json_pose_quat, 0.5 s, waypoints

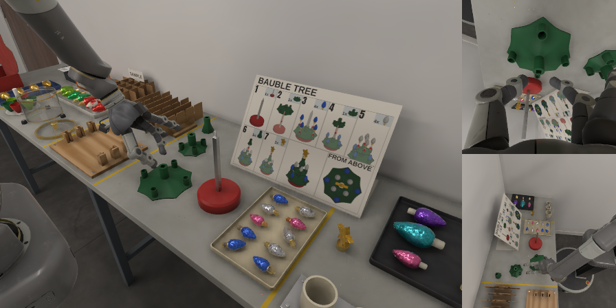R 483 192 101, 25 -43 -87, 87 50 0, 41, tips 0 -33 176, 30 125 157, 0 32 178, -30 125 157. Base. Camera 127 -452 571, 60 57 -56, 68 -73 -2
{"arm": {"position": [0.483, 0.192, 0.101], "rotation": [0.225, 0.484, 0.836, -0.129], "gripper": 0.041, "thumb": [0.000, -0.033, 0.176], "index": [0.030, 0.125, 0.157], "middle": [0.000, 0.032, 0.178], "ring": [-0.030, 0.125, 0.157]}, "base": [0.000, 0.000, 0.000]}

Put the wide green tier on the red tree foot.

{"arm": {"position": [0.488, 0.184, 0.062], "gripper": 0.036, "thumb": [0.000, -0.031, 0.175], "index": [0.030, 0.124, 0.156], "middle": [0.000, 0.030, 0.178], "ring": [-0.030, 0.124, 0.156]}}
